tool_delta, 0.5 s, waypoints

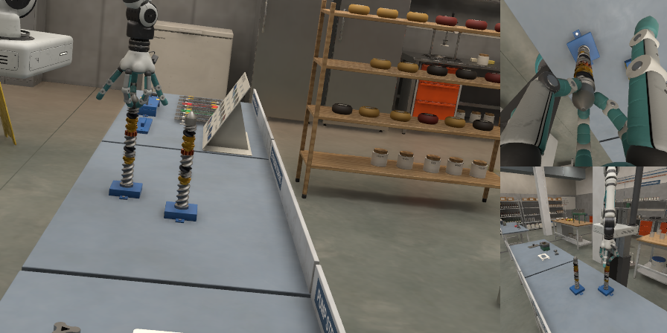R -288 399 2103, 0 100 0, 25 0 -97, 23, tips 0 -18 146, 94 -31 144, 11 16 146, -12 16 146, -96 -32 142. Base. Camera 677, 3 25 97, 99 -13 0

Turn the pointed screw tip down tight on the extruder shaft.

R500501499500500594485t500530478i505498496m485478483r515477483l500500500 B500500500
